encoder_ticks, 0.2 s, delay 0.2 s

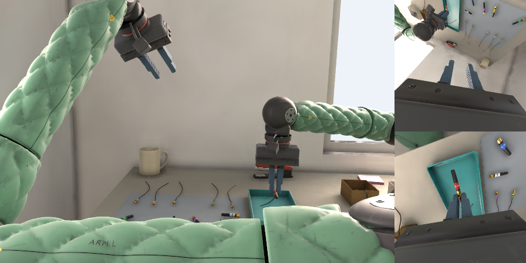R joints 89 50 -79 131 -85 99 -52, 568 -154 864, 1 -1 -100, 73 68 0, 7. L joints 79 42 -33 113 -75 91 -151, 668 144 1183, 20 -70 -68, 73 57 -37, 30. Torso joints 449. Camera -58 665 1202, 75 -64 -18, -65 -76 1
3064,2618,1151,3539,1084,3170,1461,7,2949,2527,1670,3331,1191,3085,332,30,449

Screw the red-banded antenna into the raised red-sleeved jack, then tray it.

3052,2617,1123,3561,1019,3180,1455,0,2951,2526,1670,3329,1192,3086,333,30,447
